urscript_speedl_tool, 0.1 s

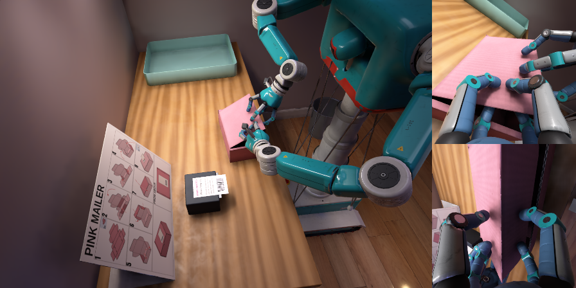R 120 661 724, -54 84 -9, 70 39 -59, 63, tips 0 -37 123, 38 0 124, 0 40 124, -37 0 123. L 90 675 655, -18 35 92, 18 -91 38, 8, tips 0 13 119, 15 0 120, 0 -8 121, -10 0 118. Base. Camera 795, -4 75 66, 100 6 0

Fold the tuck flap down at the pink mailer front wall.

speedl(in_tool([0.017, 0.019, 0.018, 0.07, -0.08, -0.01]), a=5) # right
rq_move(130) # right
set_thumb([0.000, 0.000, 0.000]) # right
set_index([0.000, 0.000, 0.000]) # right
set_middle([0.000, 0.000, 0.000]) # right
set_ring([0.000, 0.000, 0.000]) # right
speedl(in_tool([-0.018, -0.015, 0.011, 0.14, 0.01, 0.32]), a=5) # left
rq_move(255) # left
set_thumb([0.000, 0.000, 0.000]) # left
set_index([-0.004, -0.010, 0.000]) # left
set_middle([-0.010, -0.001, 0.001]) # left
set_ring([0.001, -0.010, 0.000]) # left
set_base([0.000, 0.000, 0.00])
